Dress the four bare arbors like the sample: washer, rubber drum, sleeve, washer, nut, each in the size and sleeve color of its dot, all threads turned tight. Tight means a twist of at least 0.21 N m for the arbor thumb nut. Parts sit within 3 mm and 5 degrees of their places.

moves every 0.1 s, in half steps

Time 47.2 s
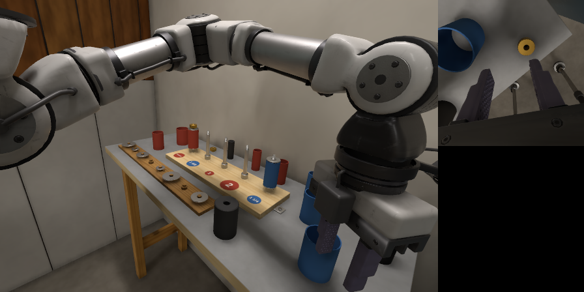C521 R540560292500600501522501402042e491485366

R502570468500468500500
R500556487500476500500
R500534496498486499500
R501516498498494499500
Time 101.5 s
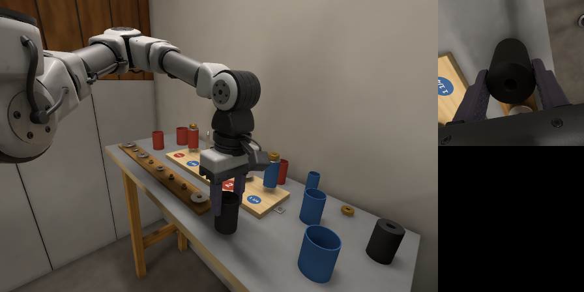C521 R506565333499600500422499438048e440488390

R513426542
R521422561
R526428575
R528438585
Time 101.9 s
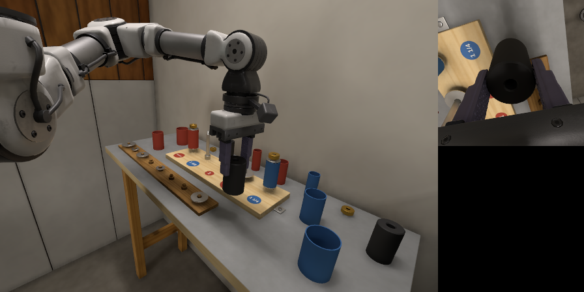C521 R511549346499600500422499438048e432484389

R528444589
R529448592
R531450593
R531452593
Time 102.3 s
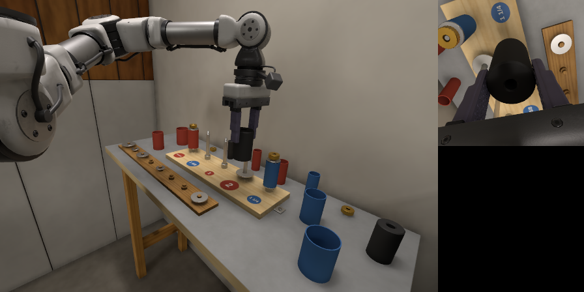C521 R518538366499600499422499438048e430483388

R530456590
R526470579
R522488564
R514506540
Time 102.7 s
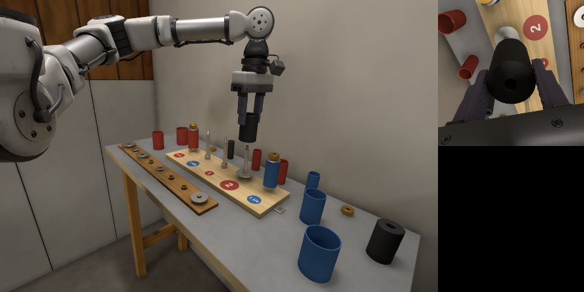C521 R523533382499600500422499438048e433483388

R507518517
R503514504
hold
hold
R500500500
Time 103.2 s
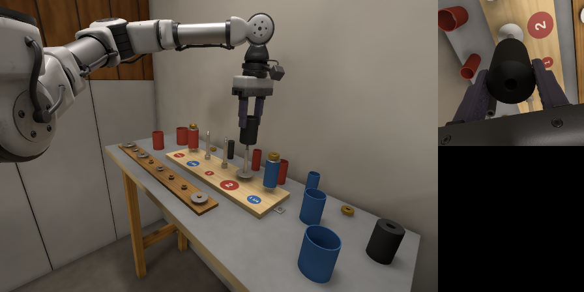C521 R523535383499600500422499438048e433484389

R500504500
R500508500
R501508498
R501508498
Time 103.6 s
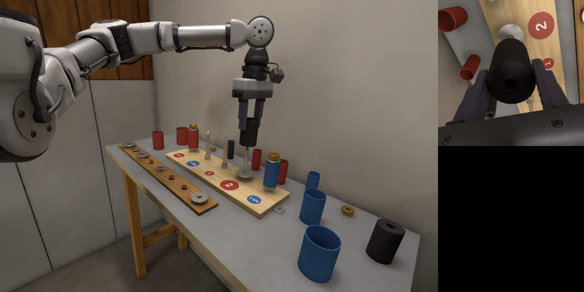C521 R523537383499600500422499438048e433485389

R500510500
R500510500
R500510500
R500510500
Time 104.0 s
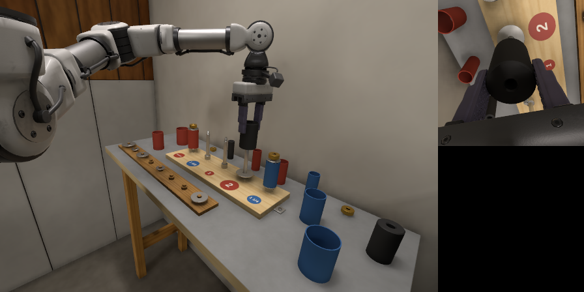C521 R523539383499600500422499438049e433486389

R500510500
R500508500
R500506500
R500506500
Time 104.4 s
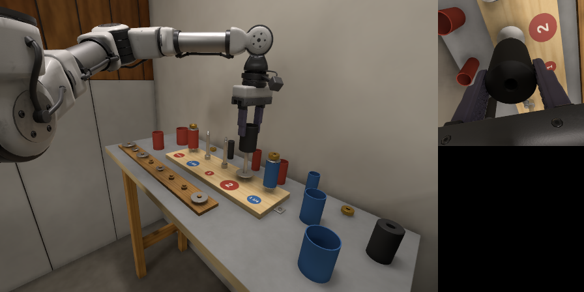C521 R523541383499600500422499438050e433487390

R500508500503500499490
R500508500
R498504499500500500500
hold
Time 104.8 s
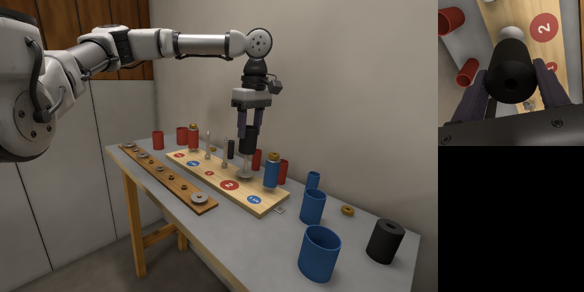C521 R523543383499600501422500438050e433487390

hold
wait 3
R500514500
R500530500
R500548500
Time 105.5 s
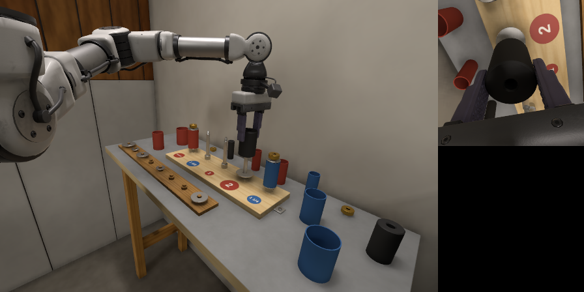C521 R523546383499600501422500438050e433489390

R502560501
R500558500
R500548500
R500532500
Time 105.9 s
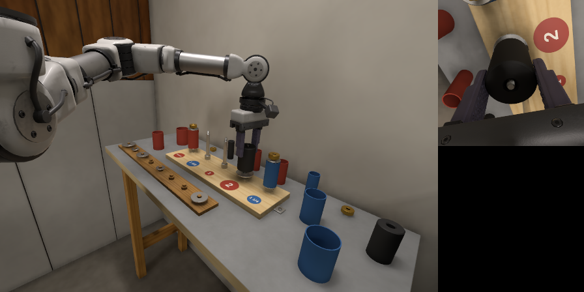C521 R523558383499600501422500438050e433494392

R501518498
R500508500
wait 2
R500500500
hold
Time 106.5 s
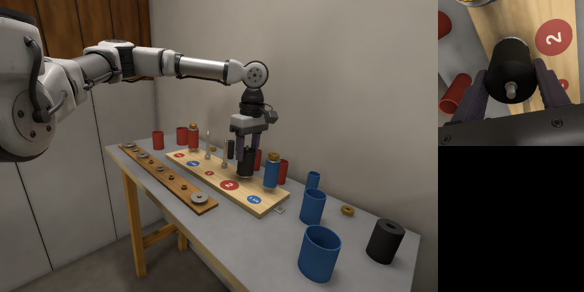C521 R523560383499600501422500438050e434495392

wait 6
R500500500500500500510
hold
hold
hold
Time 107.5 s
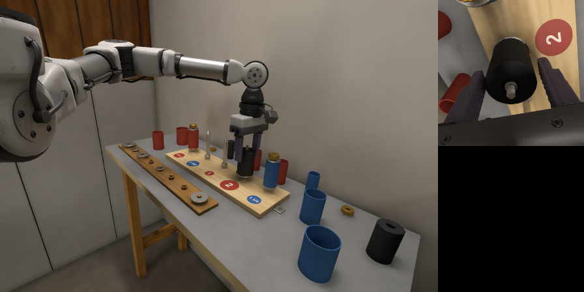C521 R523560383499600501422500438060e433495392

hold
hold
R500486500
R497470505
R485450522
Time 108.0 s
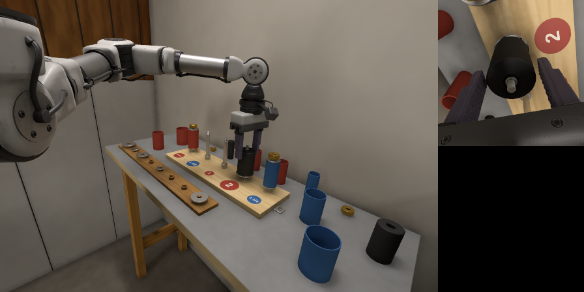C521 R523557383499600501422500438060e433494392

R470436539500500500510
R455440561
R446456576
R439474586
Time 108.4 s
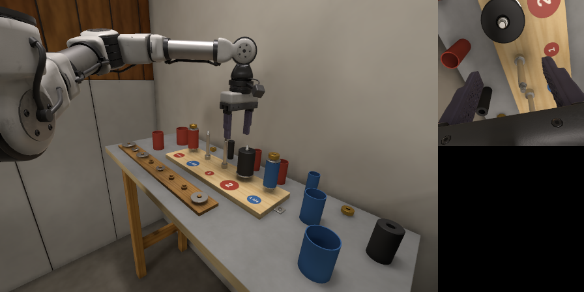C521 R515545395499600501422500438070e424490390

R436484587
R436490587
R436494587
R437498589
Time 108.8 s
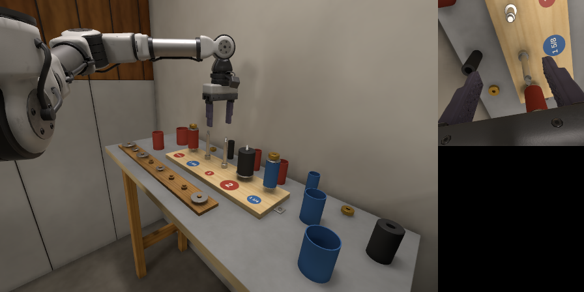C521 R501542414500600500421500438070e414491389

R435500589
R435502589500500500500
R438502588
R438500588
